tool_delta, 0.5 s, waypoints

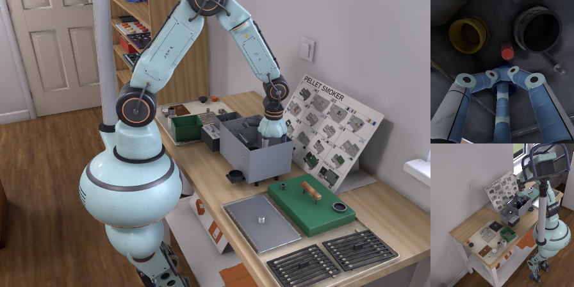R 185 697 1129, 0 100 0, 63 0 77, 0, tips 0 -7 145, 5 -1 144, -7 5 147. Base. Camera 786, 0 50 87, 100 1 0

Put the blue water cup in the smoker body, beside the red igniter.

R497501517500500499501t500507496i492499496m510491493 B500500500
